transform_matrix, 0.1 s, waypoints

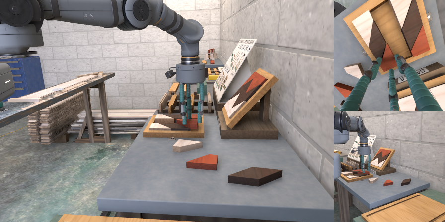R 672 262 53, 0 -1 -100, 12 99 -1, 47. Base. Camera 385 -559 338, 22 93 -28, 97 -25 -4
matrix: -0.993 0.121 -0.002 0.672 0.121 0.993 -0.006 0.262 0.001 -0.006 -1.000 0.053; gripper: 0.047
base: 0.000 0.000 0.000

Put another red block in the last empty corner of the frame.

matrix: -0.994 0.112 -0.005 0.672 0.112 0.994 0.001 0.262 0.005 0.000 -1.000 0.048; gripper: 0.042
